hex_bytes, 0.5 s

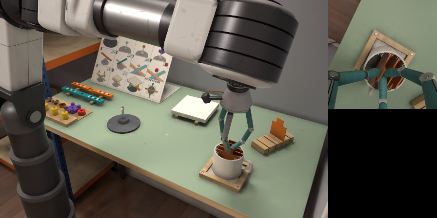R 198 545 699, 2 100 4, 54 -4 84, 5, tips 0 -11 198, 7 5 199, -6 5 199. Base. Camera 651, 0 51 86, 100 0 0

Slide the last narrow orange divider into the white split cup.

7FE81276C800800800E778007E580D84082180C7B481C800800800800
